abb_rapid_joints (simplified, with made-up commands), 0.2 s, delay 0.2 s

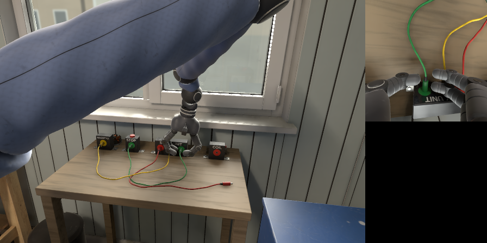R joints -21 120 -1 102 -50 27 43, 648 -679 30, 10 14 -98, 27 95 16, 23, tips 0 -24 159, 15 22 160, -15 22 160. Torso joints 507. Base. Camera -171 -557 467, 93 -15 -34, -15 -99 2
MoveAbsJ [-20.8,120.3,-1.4,101.6,-50.4,27.1,43.5], v10, fine, tool0;
g_MoveTo 23.1;
Set_thumb [0.0,-23.6,158.5];
Set_index [15.2,22.2,159.8];
Set_middle [-15.2,21.9,159.9];
Set_torso [507.1];
Set_base [0.0,0.0,0.0];

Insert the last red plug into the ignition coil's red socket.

MoveAbsJ [-17.9,120.3,-1.4,102.8,-53.0,26.3,49.8], v100, fine, tool0;
g_MoveTo 22.2;
Set_thumb [0.0,-23.4,158.5];
Set_index [15.2,22.2,159.7];
Set_middle [-15.2,22.4,160.1];
